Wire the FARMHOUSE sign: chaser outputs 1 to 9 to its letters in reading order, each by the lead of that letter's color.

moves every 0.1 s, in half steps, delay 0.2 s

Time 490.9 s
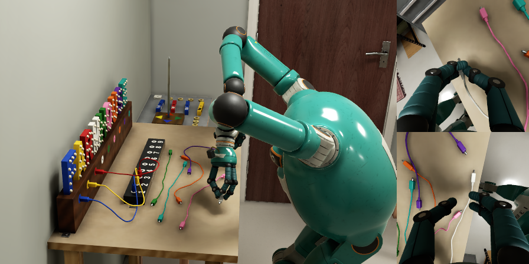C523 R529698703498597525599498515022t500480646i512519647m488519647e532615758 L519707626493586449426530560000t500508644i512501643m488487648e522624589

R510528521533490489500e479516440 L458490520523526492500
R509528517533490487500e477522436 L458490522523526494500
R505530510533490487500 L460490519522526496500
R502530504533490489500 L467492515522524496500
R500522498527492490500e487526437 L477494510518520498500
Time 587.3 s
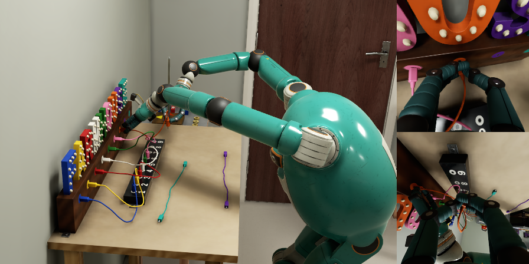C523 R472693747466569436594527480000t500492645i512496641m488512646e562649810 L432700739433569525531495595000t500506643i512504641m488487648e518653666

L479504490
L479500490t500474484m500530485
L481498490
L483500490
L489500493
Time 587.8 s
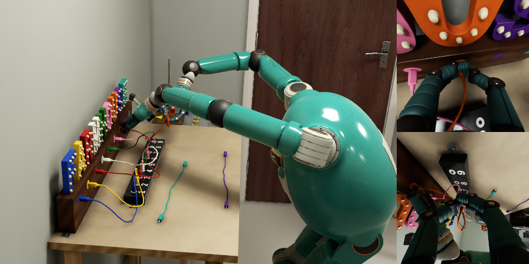C523 R472693747466569436594527480000t500492645i512496641m488512646e562649810 L431700739433570526531495595000t500506643i512504641m488487648e519656668

R498502500 L499500494
L506500497
hold
R500500498500498500500
hold
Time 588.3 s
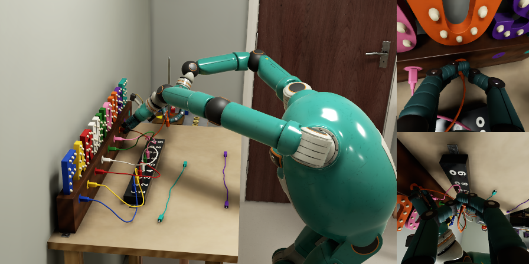C523 R471693747466569436594527480000t500492645i512496641m488512646e562649810 L432700739432569525531495595000t500506643i512504641m488487648e518653665

hold
Lt500484491i500507496m500520491
L500500500t500497499i500501500m500504499
Lt500501500i500499500m500499500
Lt500502500i500498500m500498500
L498498498t500503499i500497499m500497499
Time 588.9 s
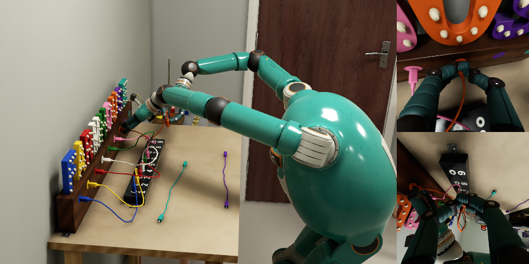C523 R472693747467569436594527481000t500492645i512496641m488512646e561649810 L432700739432569525531495595000t500507644i512503642m488486649e518653666

L498498496t500506500i500490501m500495499
L500498496t500509501i500484504m500494498
Lt500508502i500484505m500497499
Lt500506501i500488503m500500499
Li500493502
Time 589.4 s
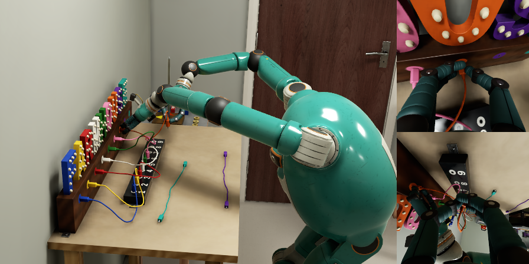C523 R472693747467569436594527481000t500492645i512496641m488512646e561649810 L432699738432569525531495595010t500514644i512494643m488480648e517653665

R500500500500502500500 Li500496501
R503502492502508500500 L502496500i500497501m500501500
R506506482504516498500 L502486498i500497501
R509514467506526499500 L506470497
R512520453506534499500 L510456495
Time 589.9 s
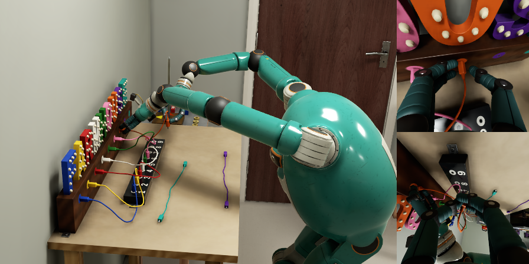C523 R472693746465570437594527478000t500492645i512496641m488512646e562649810 L432699738432569525531495595021t500520645i512483646m488480647e517652665

R507524440506536501500e487480489 L515442493
R500524434504534500500 L517434493500498498500
R484524430504534502500 L523430486498494496500
R466526433504536502500 L532430477499490494500
R453520442502538504500 L543434464499484492500
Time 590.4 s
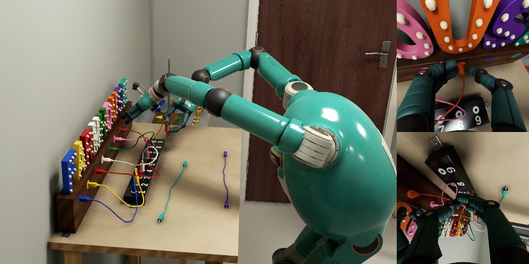C523 R473699733450572453584529455000t500492645i512496641m488512646e559645808 L435686737432569525530495595022t500520645i512481647m488480647e517643661

R446512455501540506500 L553448448497478488500
R454506470501534506500 L562466437495474486500
R467502483500526504500 L568486428495474486500
R482500494500516504500 L571500424495472488500
L571506422495470488500e514450451
